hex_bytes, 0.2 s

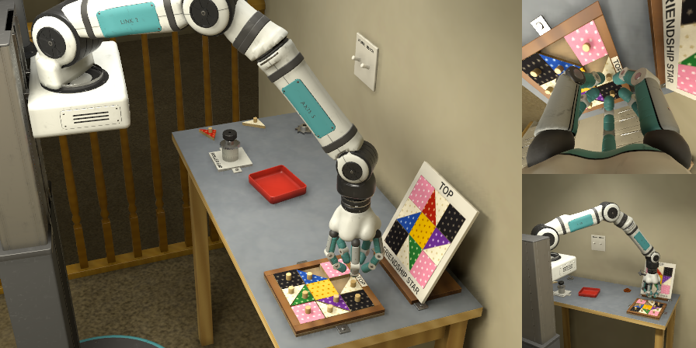R 194 985 1226, 4 100 -1, 52 -3 -85, 32, tips 0 -24 146, 22 -7 146, 14 20 146, -14 19 146, -23 -8 146. Base. Camera 1060, 0 53 85, 100 0 0

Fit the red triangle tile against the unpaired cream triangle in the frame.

87074069B78886E78AC7D800800800800800800800800800800800800800800800800800800
